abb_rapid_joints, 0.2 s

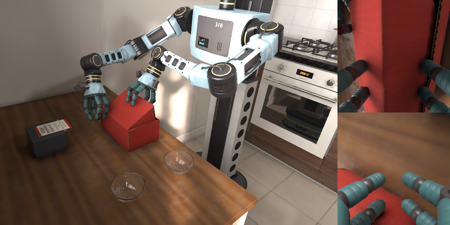R joints 52 23 -46 63 71 -72 91, 616 -113 87, 18 50 -85, 38 -83 -41, 18, tips 18 -17 131, 19 17 131, -19 17 131, -19 -18 131. L joints 66 9 -87 101 33 -95 91, 465 -51 129, 55 2 -83, -83 -4 -55, 60, tips 19 39 131, 19 -38 131, -19 -38 131, -19 38 131. Torso joints 660. Base. Camera 949 720 588, -57 -67 -48, -78 62 6
T_ROB_R: MoveAbsJ [51.7,23.4,-45.6,62.7,71.3,-71.9,91.0], vmax, fine, tool0;
T_ROB_R: g_MoveTo 18.2;
T_ROB_R: Set_thumb [18.3,-17.1,131.1];
T_ROB_R: Set_index [18.6,17.3,130.9];
T_ROB_R: Set_middle [-18.6,17.3,131.3];
T_ROB_R: Set_ring [-18.6,-18.3,131.3];
T_ROB_L: MoveAbsJ [65.9,8.5,-87.4,101.0,32.7,-94.8,91.3], vmax, fine, tool0;
T_ROB_L: g_MoveTo 60.0;
T_ROB_L: Set_thumb [19.2,38.6,131.1];
T_ROB_L: Set_index [18.6,-37.6,130.8];
T_ROB_L: Set_middle [-18.6,-37.6,130.8];
T_ROB_L: Set_ring [-18.6,38.3,131.4];
Set_torso [659.6];
Set_base [0.0,0.0,0.0];

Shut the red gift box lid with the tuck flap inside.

T_ROB_R: MoveAbsJ [51.5,23.5,-45.7,62.9,71.1,-71.7,91.1], vmax, fine, tool0;
T_ROB_R: Set_thumb [18.3,-17.7,131.1];
T_ROB_R: Set_index [18.6,17.6,130.9];
T_ROB_R: Set_middle [-18.6,17.9,130.9];
T_ROB_R: Set_ring [-18.6,-20.9,132.1];
T_ROB_L: MoveAbsJ [65.4,8.1,-82.9,97.6,41.1,-95.2,86.6], vmax, fine, tool0;
T_ROB_L: g_MoveTo 56.6;
T_ROB_L: Set_thumb [19.4,38.1,131.2];
T_ROB_L: Set_index [18.6,-33.6,130.8];
T_ROB_L: Set_middle [-18.6,-33.8,130.9];
T_ROB_L: Set_ring [-18.6,40.3,131.0];
Set_base [-0.1,0.1,0.0];
